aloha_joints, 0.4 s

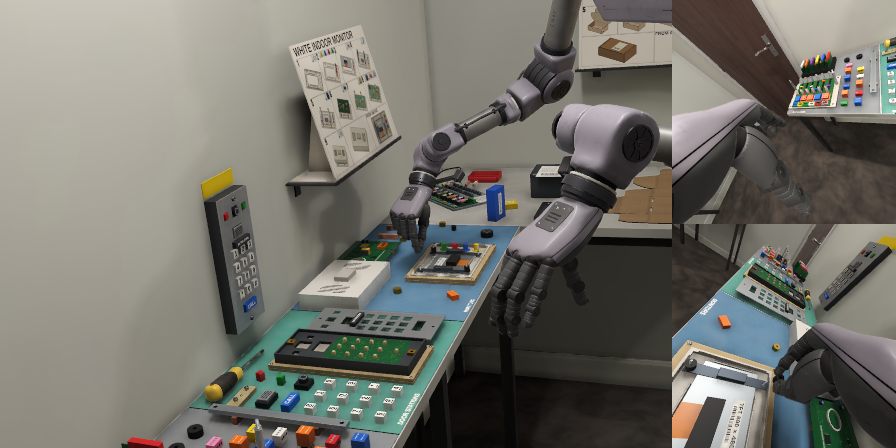R joints -15 31 89 60 -43 -45, 363 -402 74, 3 4 -100, 87 49 4, 0, tips 14 35 125, 21 56 126, 5 44 66, -12 42 58, -28 39 53. L joints 22 23 85 23 -71 -2, 592 425 283, 0 0 -100, -100 0 0, 96, tips 15 12 123, 26 -105 124, 5 -106 125, -16 -106 122, -40 -102 103. Torso joints 734. Base. Camera 1113 1197 706, -31 -90 -30, -93 36 -11
[0.385, 0.395, 1.489, 0.404, -1.234, -0.033, 1.00, 0.015, 0.012, 0.123, 0.026, -0.105, 0.124, 0.005, -0.106, 0.125, -0.016, -0.106, 0.122, -0.040, -0.102, 0.103, -0.264, 0.544, 1.556, 1.050, -0.745, -0.791, 0.00, 0.014, 0.035, 0.125, 0.021, 0.056, 0.126, 0.005, 0.044, 0.066, -0.012, 0.042, 0.058, -0.028, 0.039, 0.053, 0.734, 0.000, 0.000, 0.000]

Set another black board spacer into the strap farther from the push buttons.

[0.385, 0.395, 1.489, 0.405, -1.235, -0.033, 1.00, 0.015, 0.012, 0.123, 0.026, -0.105, 0.124, 0.005, -0.106, 0.125, -0.016, -0.106, 0.122, -0.040, -0.102, 0.103, -0.223, 0.512, 1.477, 1.090, -0.755, -0.898, 0.00, 0.017, 0.045, 0.123, 0.020, 0.047, 0.123, 0.005, 0.044, 0.066, -0.011, 0.042, 0.058, -0.027, 0.039, 0.054, 0.734, 0.000, 0.000, 0.000]
